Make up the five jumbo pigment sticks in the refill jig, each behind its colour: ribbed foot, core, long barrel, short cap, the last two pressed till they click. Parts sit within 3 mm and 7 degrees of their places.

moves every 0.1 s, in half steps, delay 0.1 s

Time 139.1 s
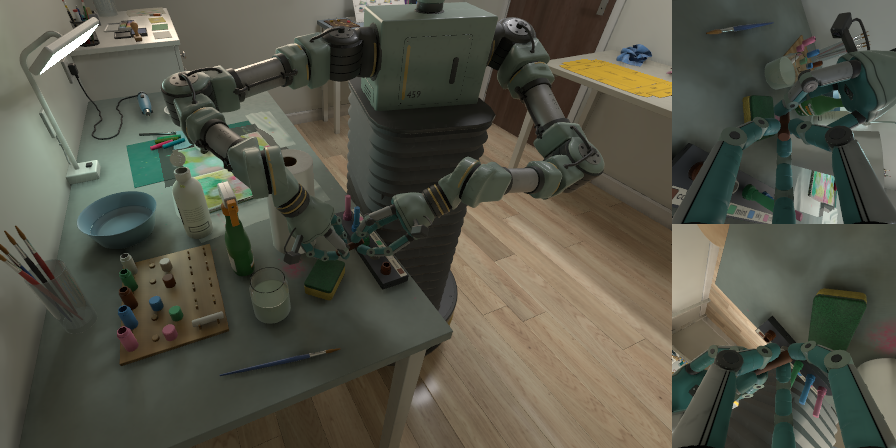C540 R500627388552585510442526577012t500486646i512507645m487507646e425568437 L511622390415551487452415477012t500514647i512493647m488493647e625600427

Lt500489496i487507493m511506493
Rt499514492i492494495
hold
Rt499513493
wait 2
Rt499507497i496497498m508493496
Rt500501500i499500500m501500500
Rt500499500i501501500m499501500
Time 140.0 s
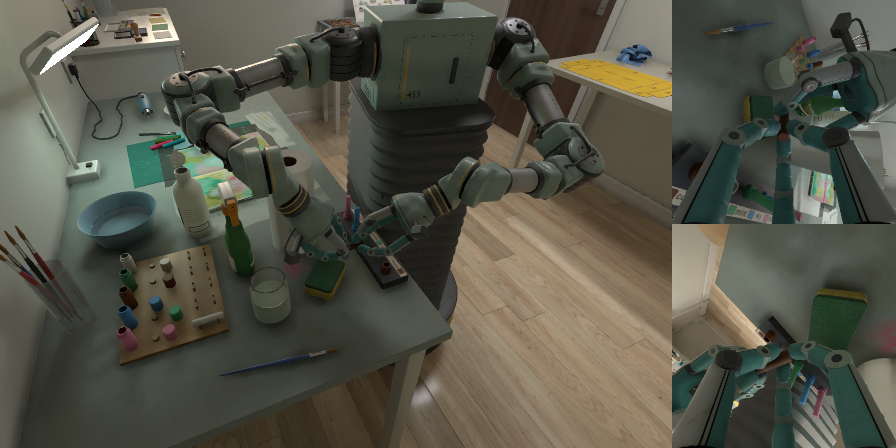C540 R500627388552585510442526577014t500486647i512507645m486507646e425568437 L511622390415551487452415477009t500512646i511493646m489493646e624600427

Rt500498500i502501500m498501500
Rt500496499i503502499m497501499
Rt500491499i507504500m493504499
Rt500491500i507504501m493504500
Ri506503502
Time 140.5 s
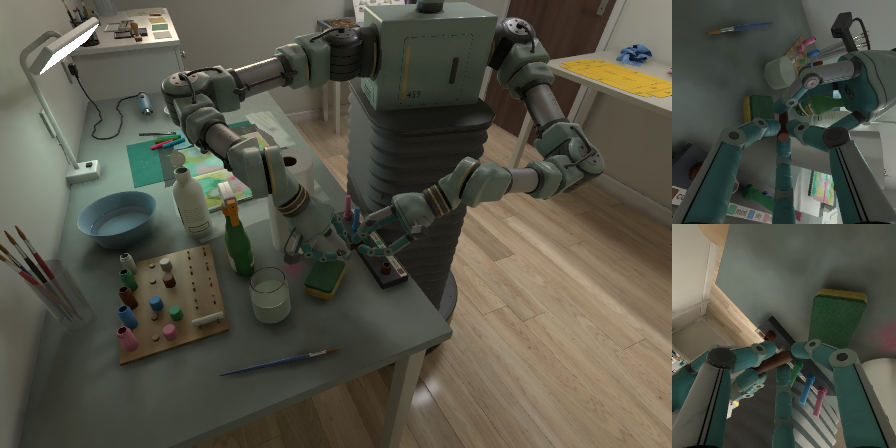C540 R500627388552585510442526577026t500479646i517510645m482510646e425568437 L511622390415551487452415477009t500512646i511493646m489494646e625600427

Ri504502501
hold
hold
Lt500491495i489507494m510505495
hold
hold
